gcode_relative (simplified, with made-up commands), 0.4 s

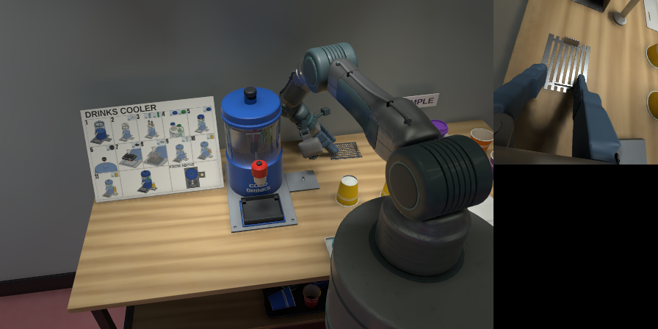R 647 -179 25, -29 -58 -76, -93 35 9, 48. Base. Camera -355 441 936, 74 -22 -64, -33 -94 -6

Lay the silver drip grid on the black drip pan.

G91 G1 X2.2 Y-0.6 Z-2.4
